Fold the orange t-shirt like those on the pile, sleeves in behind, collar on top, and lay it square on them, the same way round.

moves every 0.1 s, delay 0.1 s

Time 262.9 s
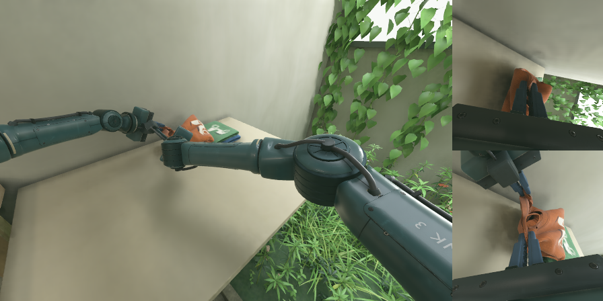C533 R457579382476538589551426545005e535543298 L435580408539549578539415534006e388540295 E508533

R494508494500499502500 L493509495497501502500
R495507495500499502500 L495507495498501502500
R496505496 L496505496499501501500
R497503497 L497503498
R499501499499500501500 L499501500499500500500
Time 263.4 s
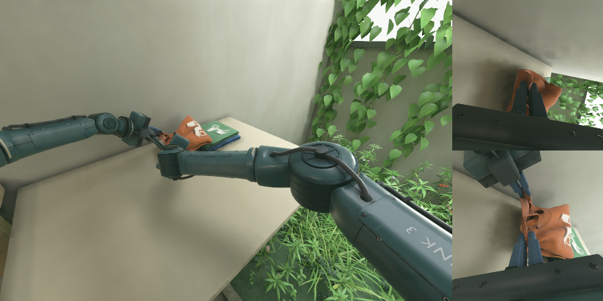C533 R454582379474537589552428545005e534546298 L432584405540553575542417536006e386543294 E508533

hold
hold
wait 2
R501496500503500497500 L500496500503499498500
R501492500505500494500e495491499 L500492500505499496500
R500492500506500493500 L500492501506499495500
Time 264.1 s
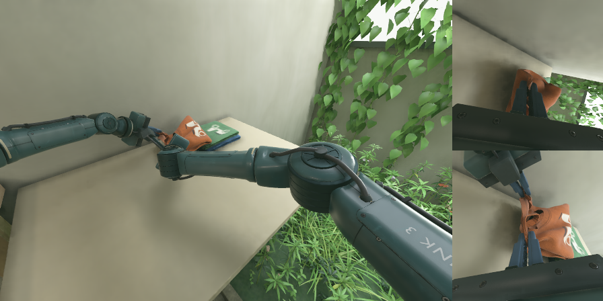C533 R454582380475536590552427544005e534546298 L432583405540552576541416535006e386543294 E508533

R500493501506501493500 L502493501506499495500
R502495502506501493500 L502495502505498495500
R502495501506501493500e497502499 L501496502505498494500
R502496501506501493500e498508500 L502497501506499494500
R501498501506501493500e499512500 L502498502506499495500
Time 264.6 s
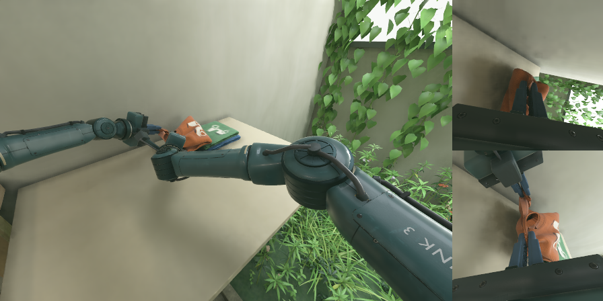C533 R455579380480529594541416535005e531544297 L433580406543540581532409528006e384545292 E508533

R502498502506500493500e500513500 L502498503506498495500e500506501
R503499502506500493500 L503499503506498494500
R506498502506500493500 L504498502506499494500
L502501502505499495500
L500499502503499497500
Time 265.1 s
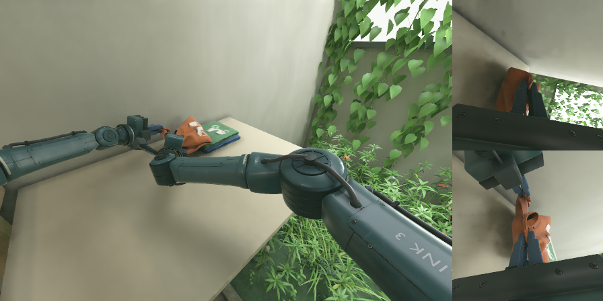C533 R457578381484522596530408526005e531548297 L434579407544526586521404518006e384551291 E508533

R500500500
hold
hold
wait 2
R502491501500501500500 L502491502500499500500
R504482503499501501500 L504483503499499501500
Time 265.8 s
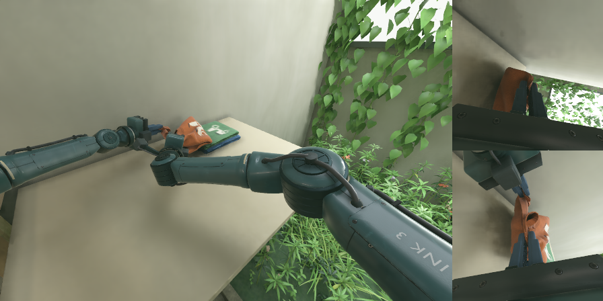C533 R457578381484521596529408525005e531548297 L435579408544523587519403516006e384554291 E508533

R506480505498500502500 L506479504500499501500
R507482506 L506483505500498501500
R508486507499500501500 L506487506
R508489507499500501500 L507488506500498500500
R510493509499499501500 L508494508499498500500
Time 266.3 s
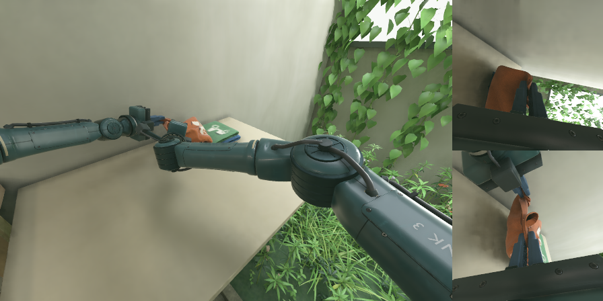C533 R460569384484524596531409528005e534543298 L437570410542523588519403516006e387538294 E508533

R513495511 L510494510500498500500
R514496512 L513497512501497500500
R515497513500499500500 L514497513501497500500
R516498514 L515497514501497500500
R517499515500499501500 L515499514
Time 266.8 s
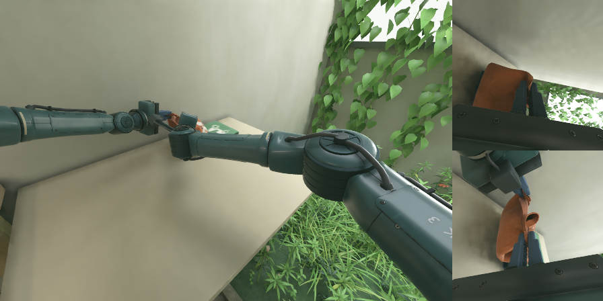C533 R468566390482525595532410529005e541541299 L444567416537523590518403517006e399527302 E508533

R515501514 L515500513500498500500
R515502513 L514502512500498500500
R514503512500499499500 L515501512501498500500
R515503513 L514503513500498500500
R515504513500499500500 L514503513500498500500
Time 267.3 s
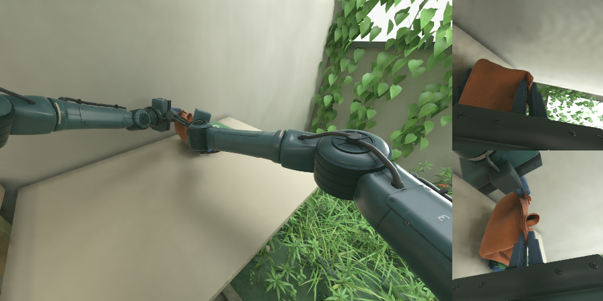C533 R476566398481525595532410530005e546542300 L452567423534522591518403516006e410526308 E508533

R514504512 L513504511
R509503507 L508503507
hold
hold
hold
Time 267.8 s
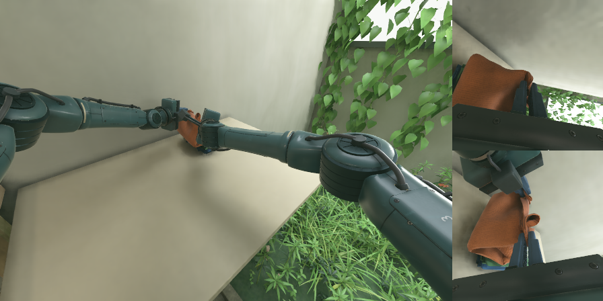C533 R481568402480525595532410530005e547544300 L457568427533522592517403517006e415528311 E508533

hold
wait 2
R504500503 L504500503
R507501507 L508501507500499500500
R510502509 L510502508
R509502507 L510502508501499500500
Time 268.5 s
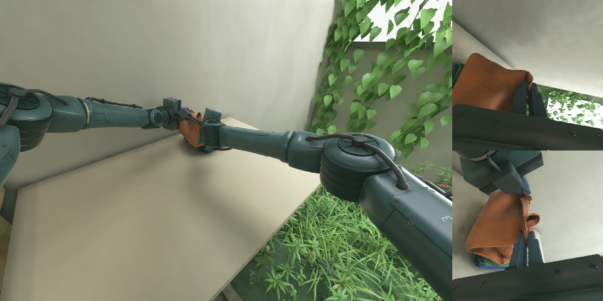C533 R483568403480525595532410530005e548544300 L459569428533522592517403517006e419529312 E508533

R509502507 L509501508
R509503508 L508501508501498500500
R509503508 L508502508
R510502507 L509501508
R509501507 L509502508500499499500
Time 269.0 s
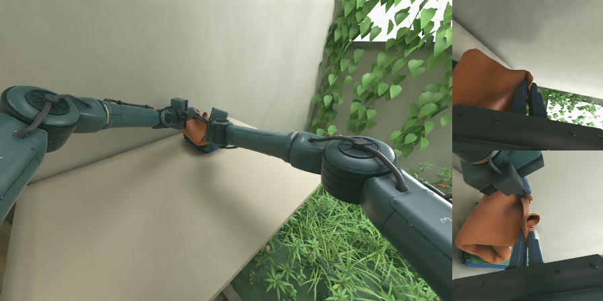C533 R487569407480525595532410530005e548545301 L463569432531521593517403516006e425531314 E508533

R509501507 L509502507
R505501505 L505501505501499500500
R502500502
hold
L500499500
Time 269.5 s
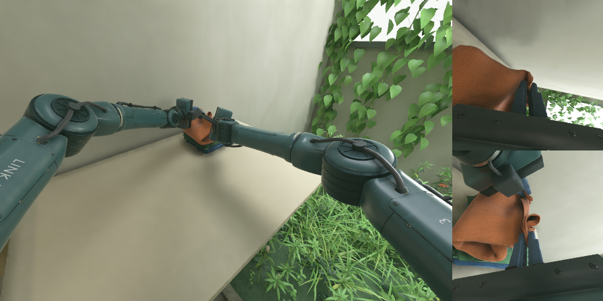C533 R491570410480525595532410530005e549546301 L467570435530520593516403515006e430534316 E508533

hold
R501498500 L501498500
R503488502500499499500 L501488500500501499500
R505477504 L502476501501502497500
R506473505501499498500 L502471502502502497500
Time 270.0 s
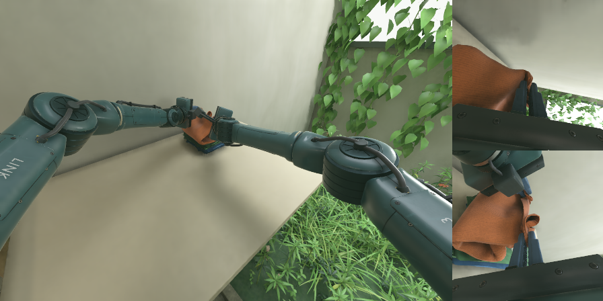C533 R491568410480525595531410531005e549545300 L467568435530520593516402515006e429533316 E508533

R505474505501498498500 L502472502502501497500
R506476505501498499500 L503474502502501497500
R507477505502498499500 L503476501502501497500
R506479506502498498500 L503479502502501498500
R506481507501498498500 L503479503502501498500
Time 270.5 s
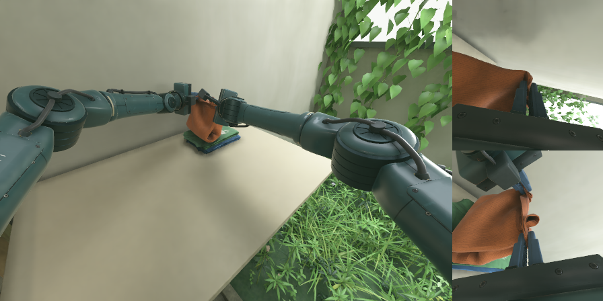C533 R495553413477524594527409530005e551536300 L469552436534514593510401511006e427530315 E508533

R507481506501498498500 L504479503502502498500
R507481506502499498500 L504480503502502497500
R507483507502499499500 L503482503
R506486507502498499500 L504484502502500498500
R507488506502498499500 L505487502
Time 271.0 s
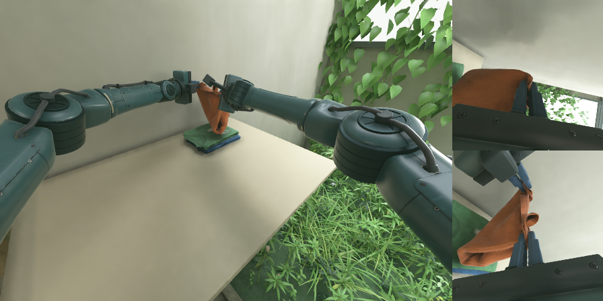C533 R498544416475523594524407529005e549533300 L471542438537510593507401508006e428532315 E508533

R507491505502498499500 L504490503
R506494505501498499500 L504494503500499499500
R505497505501499499500 L504496502501498499500
R504498504501499499500 L504496502501498500500
R504498504501498499500 L503497502500498500500
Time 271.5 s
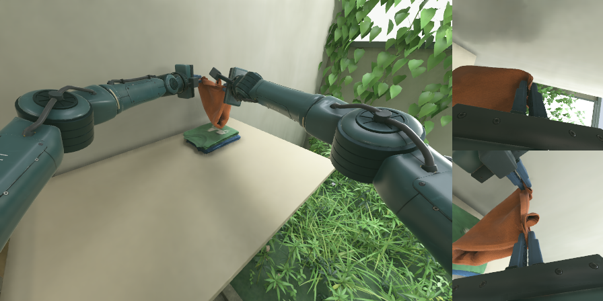C533 R501540419472522594522406528005e548534300 L473538439535508593505400507006e431531316 E508533

R504499504 L502498502
R503500503501499500500 L502498502500499500500
hold
R501500501
hold
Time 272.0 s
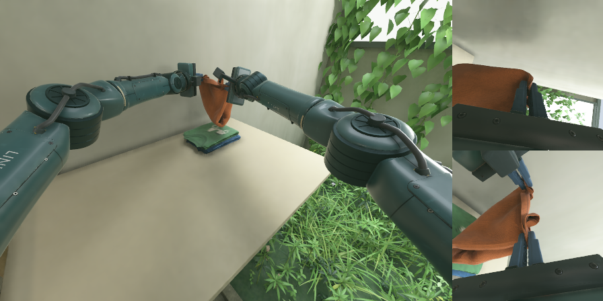C533 R503540420470521593520406527005e547535300 L474537440533508594505400507006e435530316 E508533

hold
hold
hold
hold
hold
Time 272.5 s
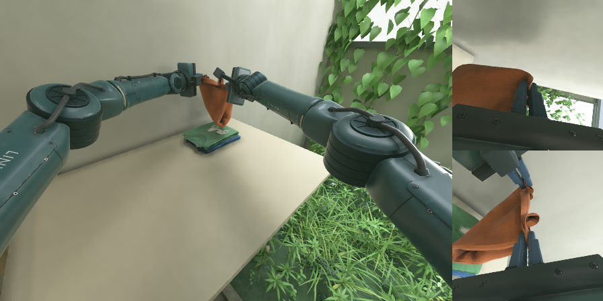C533 R503540420470521593521406527005e547536300 L474537440533508594505400507006e435530316 E508533

hold
hold
hold
hold
hold
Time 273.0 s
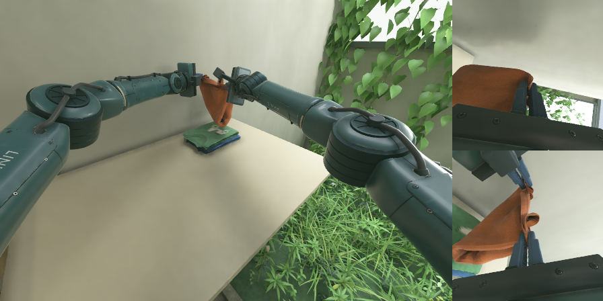C533 R503540420470521593521406527005e547535300 L474537440533508594505400507006e435530316 E508533

hold
hold
hold
hold
hold
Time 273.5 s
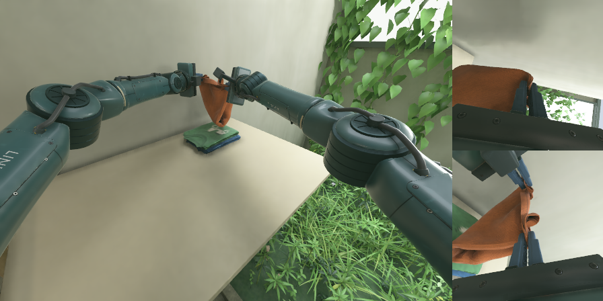C533 R503540420470521593521406527005e547535300 L474537440533508594505400507006e435530316 E508533

hold
hold
hold
hold
hold
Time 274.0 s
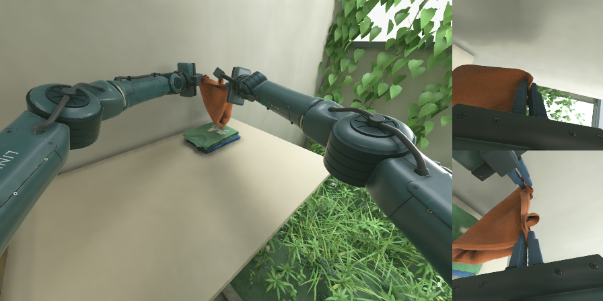C533 R503540420470521593521406527005e547535300 L474537440533508594505400507006e435530316 E508533

hold
hold
hold
hold
hold
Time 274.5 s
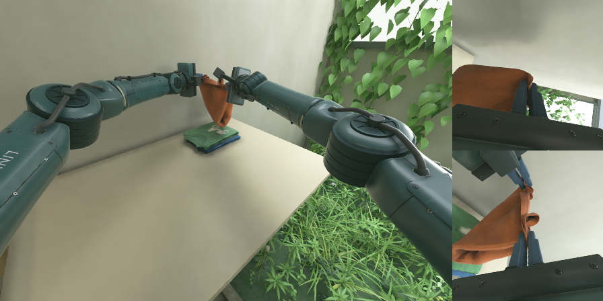C533 R503540420470521593521406527005e547535300 L474537440533508594505400507006e435530316 E508533

hold
hold
hold
hold
hold
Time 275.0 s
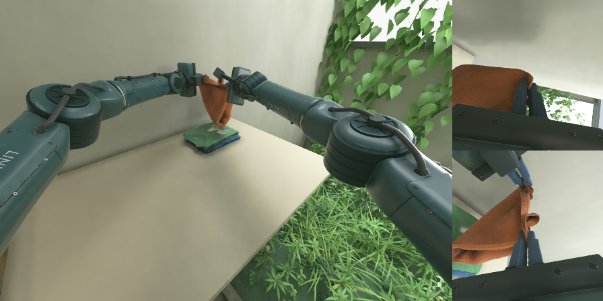C533 R503540420470521593521406527005e547535300 L474537440533508594505400507006e435530316 E508533

hold
hold
hold
R499509500 L500507500
R499518499 L500514500
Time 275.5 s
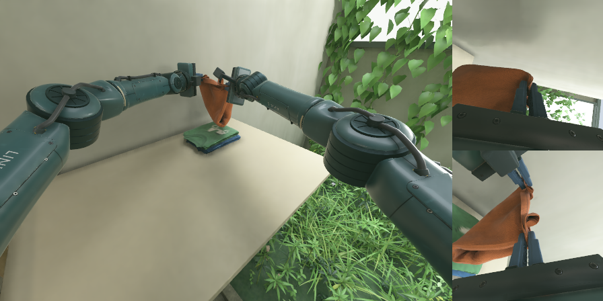C533 R503540420470521593521406527005e547535300 L474537440533508594505400507006e435530316 E508533

R499521499499500500500 L499517500499500501500
R499518499 L499514500
R499516499499499501500 L499512499498500501500
R499515499499499501500 L499512499498500501500
R499512498499500501500 L500510499498500501500
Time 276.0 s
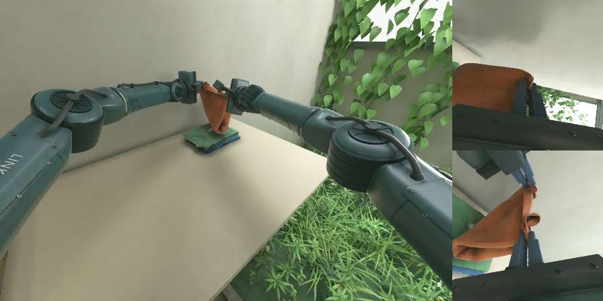C533 R502550420470522593521407529005e549539300 L474545440533511594507401509006e434531316 E508533

R498509498498500501500 L499509499498500502500
R496507497497501501500 L498507498497501502500
R494505495497502502500 L496506497496502502500
R491502492497502502500 L494506496495503503500
R490501490496503503500 L492505495495504504500
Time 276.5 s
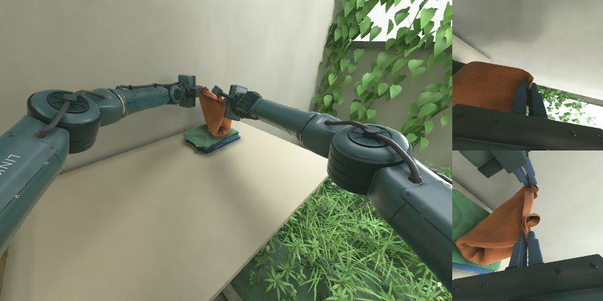C533 R500554419470524592524408532005e550540300 L473549439534516593510401514006e432532316 E508533

R488500489495504504500 L491503494495504505500
R488500489495504504500 L490503493495505505500
R488500489495503504500 L491503493495505504500
R487501489495503504500 L490505493495504504500
R486502488496503504500 L491504492495503505500
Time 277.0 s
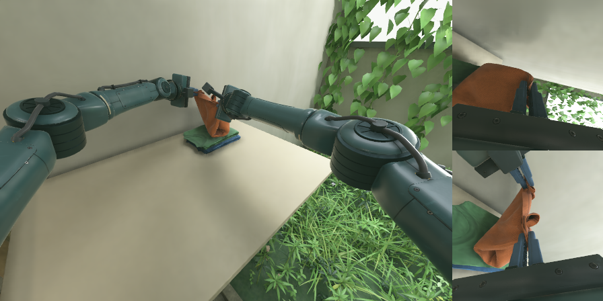C533 R495554413475530592533413537005e550537300 L468551435539528588519404522006e425534315 E508533

R486501488496502505500 L490504492494503506500
R487501488496502505500 L489504491494503506500
R487501488496502505500 L489504491495503505500
R491500492 L493502494497502503500
hold
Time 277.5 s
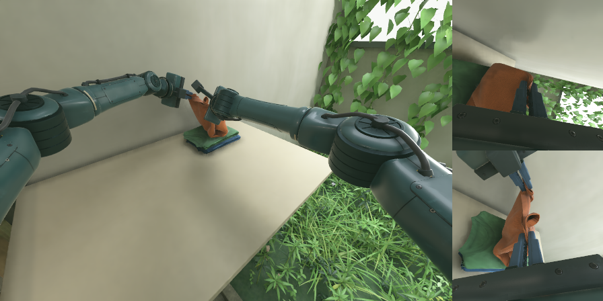C533 R487555407476535591542419542005e549536300 L462554431541540582530409530006e420532313 E508533

R500500500499500500500
hold
hold
hold
hold
R494502494498501503500 L495503496498501502500
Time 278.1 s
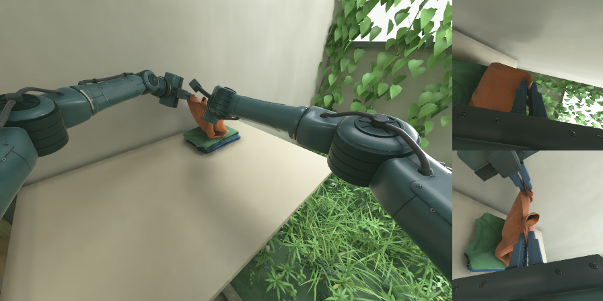C533 R486555406476536590542420543005e549536300 L462554430541542581531410530006e419532313 E508533

R488503489496502505500e497496499 L490505492496502504500
R485504487496502506500 L487506490496502505500
R486505487496502505500 L488507490497502505500
R486507487496502505500 L489508491497502504500
R487506488497502504500 L489508491497502503500
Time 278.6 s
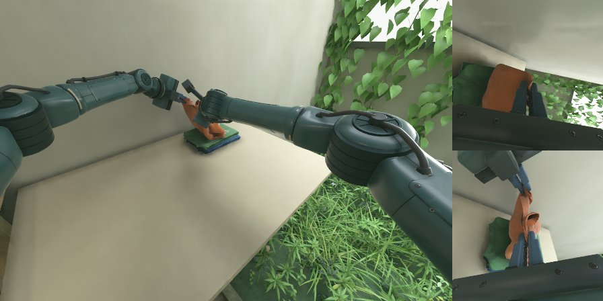C533 R479558400476539589551428546005e547535300 L456557426540550577539415535006e414531311 E508533

R487507489498501503500 L490508490498502503500
R489507490498500503500 L490509490498501503500
R489508490 L489510491498500502500e489496493
R490508490499500502500 L490510491
R489510490 L489511491499500501500
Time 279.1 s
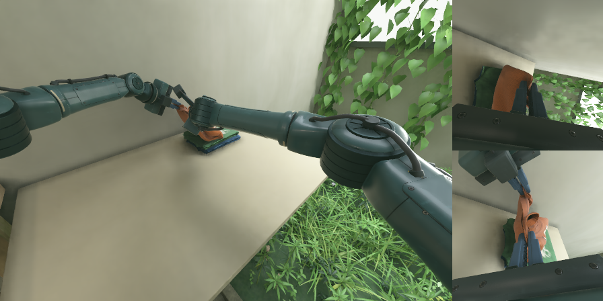C533 R473561395475541588555431548005e546536300 L451562421539554575543418537006e409530308 E508533

R489511490500499501500 L490512492499500502500
R490512491 L491513492
R491512491 L491513492499500501500
R491512492500500501500 L491514493
R491512492 L492514493
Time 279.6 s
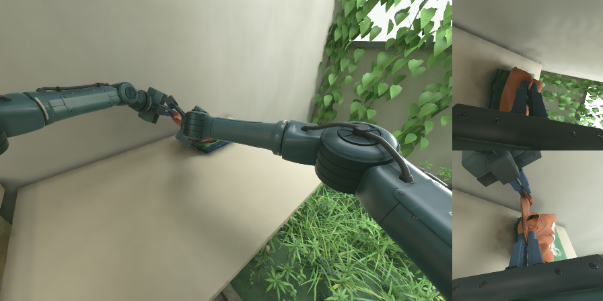C533 R468567390474540588555431548005e544539300 L445568417538556574545419538006e402530305 E508533

R492514493500499501500 L493514494
R493514493 L493514495
R494514494 L494515495
R494514494 L494514495e494503496
R494514494500499500500 L494515495501500499500e494504497
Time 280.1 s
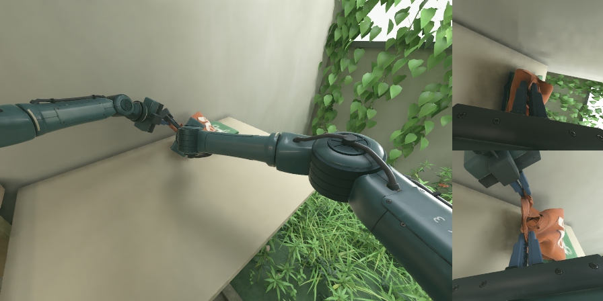C533 R464575387473540588555432548005e543543300 L442576413538556574545419538006e398533303 E508533

R494515494501499500500 L494515496
R495516495 L495516496501500498500
R495514496501500500500 L496514497
R497509497 L497510498
L499503500501500500500
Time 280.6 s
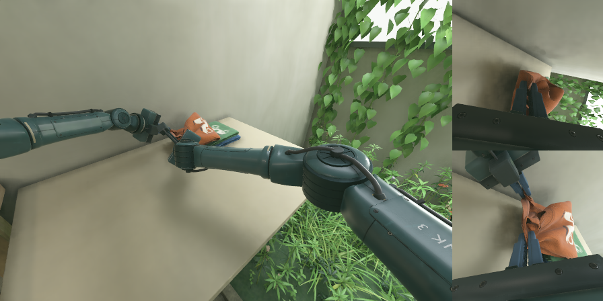C533 R461583384472538588554431547005e541548299 L439584411540554574543417537006e394538301 E508533

L501500500
hold
hold
hold
R500500500500500500514 L500500500500500500504
R500500500500500500505
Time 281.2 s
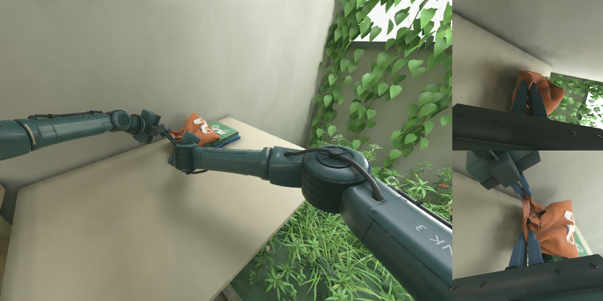C533 R461583384472538588554431547005e540548299 L439584411540553575543417536006e394538301 E508533

hold
hold
R501500500500500500511 L500500500500500500510
Re500495500
hold
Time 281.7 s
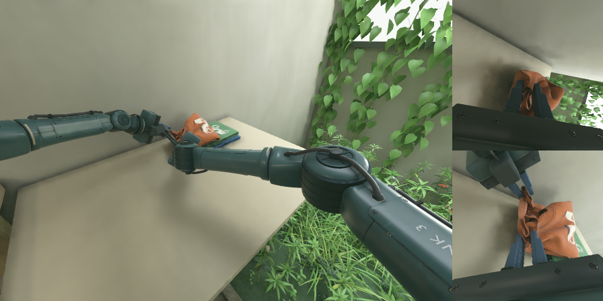C533 R461583384472538588554431547017e540548299 L439585411540553575543417536020e394538300 E508533

hold
R500500500500500500508 L500500500500500500508
R500500498 L498499499
R500499496 L496499497
R499498493 L494498495
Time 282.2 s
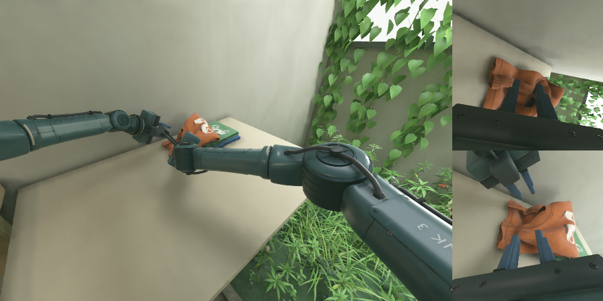C533 R461583384472538588554431547028e540547299 L438584411540553575543417536028e394538300 E508533

R498498490 L493499493
R497498487 L492499491
R497498485500500500503 L491498490500500500503
R497497484 L490498489
R498497484 L489498488
